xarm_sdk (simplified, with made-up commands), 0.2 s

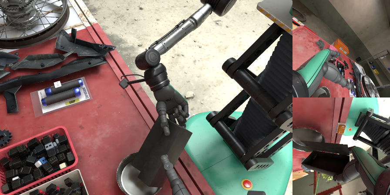R 399 -4 176, 31 93 -21, -59 2 -81, 69, tips 15 4 125, 24 88 125, 6 88 126, -10 43 56, -22 42 51. L 574 137 359, 18 -97 -14, -97 -20 13, 96, tips 15 12 123, 21 -106 124, 4 -106 125, -13 -107 122, -28 -104 102. Camera 652 301 841, -29 -54 -79, -88 47 0
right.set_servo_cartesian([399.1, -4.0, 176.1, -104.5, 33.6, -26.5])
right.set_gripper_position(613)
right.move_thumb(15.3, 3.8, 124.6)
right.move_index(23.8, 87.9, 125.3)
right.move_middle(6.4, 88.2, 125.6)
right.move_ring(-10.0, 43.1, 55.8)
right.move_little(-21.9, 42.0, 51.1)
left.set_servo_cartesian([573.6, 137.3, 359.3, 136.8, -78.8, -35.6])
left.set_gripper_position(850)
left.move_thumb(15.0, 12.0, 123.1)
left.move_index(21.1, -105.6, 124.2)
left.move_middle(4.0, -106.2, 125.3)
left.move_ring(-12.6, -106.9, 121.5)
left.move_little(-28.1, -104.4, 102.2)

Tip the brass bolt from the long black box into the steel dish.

right.set_servo_cartesian([398.9, -11.9, 172.1, -97.4, 38.6, -26.5])
right.set_gripper_position(484)
right.move_thumb(14.9, 14.7, 124.6)
right.move_index(23.4, 81.7, 125.4)
right.move_middle(6.3, 83.5, 125.0)
right.move_ring(-10.3, 42.5, 55.8)
right.move_little(-21.2, 41.2, 51.0)
left.set_servo_cartesian([573.7, 137.1, 359.4, 137.0, -78.8, -35.7])
